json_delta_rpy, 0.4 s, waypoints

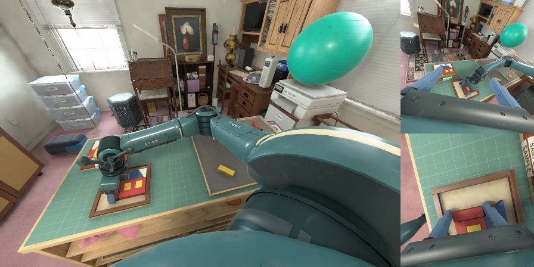R 490 -1 888, 15 27 -95, 87 -49 0, 71. L 466 191 1246, 42 -85 -33, -88 -46 8, 110. Base. Head -43 39. Camera 92 -59 1360, 57 -53 -63, -68 -73 0

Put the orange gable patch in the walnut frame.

{"right": {"position": {"x": -1.8, "y": -16.3, "z": 39.2}, "rotation": {"roll": -0.7, "pitch": 0.3, "yaw": -1.3}}, "left": {"position": {"x": -0.1, "y": 0.1, "z": 0.2}}, "base": {"forward": -0.2, "left": 0.0, "turn_left": 0.0}}
